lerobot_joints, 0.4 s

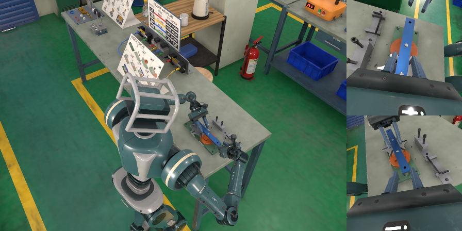R joints 17 41 -25 109 -99 60 -45, 458 -121 96, 30 78 -56, 94 -34 3, 32. L joints 47 28 -50 82 -91 75 -62, 490 41 72, -9 -70 -70, -99 13 0, 38. Torso joints 449. Base. Camera -449 -679 1467, 46 49 -74, 74 -67 1
{"right_j1.pos": 17.4, "right_j2.pos": 40.8, "right_j3.pos": -24.5, "right_j4.pos": 109.1, "right_j5.pos": -98.9, "right_j6.pos": 59.8, "right_j7.pos": -44.9, "right_grip.pos": 29, "left_j1.pos": 46.6, "left_j2.pos": 27.6, "left_j3.pos": -50.0, "left_j4.pos": 82.3, "left_j5.pos": -90.6, "left_j6.pos": 74.8, "left_j7.pos": -61.8, "left_grip.pos": 35, "t1.pos": 449.0, "forward.pos": 0.0, "left.pos": 0.0, "turn_left.pos": 0.0}

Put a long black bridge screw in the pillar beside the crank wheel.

{"right_j1.pos": 27.9, "right_j2.pos": 40.1, "right_j3.pos": -28.6, "right_j4.pos": 105.0, "right_j5.pos": -95.7, "right_j6.pos": 69.8, "right_j7.pos": -53.8, "right_grip.pos": 29, "left_j1.pos": 43.4, "left_j2.pos": 37.8, "left_j3.pos": -45.1, "left_j4.pos": 95.3, "left_j5.pos": -89.8, "left_j6.pos": 71.7, "left_j7.pos": -51.2, "left_grip.pos": 38, "t1.pos": 448.9, "forward.pos": 0.1, "left.pos": 0.2, "turn_left.pos": 0.0}
